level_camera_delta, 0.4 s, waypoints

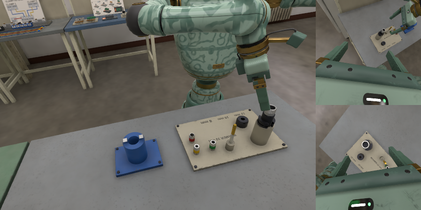R 262 307 406, 36 92 -12, -33 0 -94, 110. L 515 140 558, -33 73 -60, -89 -2 46, 110. Base. Camera 1363, -6 62 78, 100 9 0

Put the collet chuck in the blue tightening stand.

R514532500501499501452 L500500500 B500500500
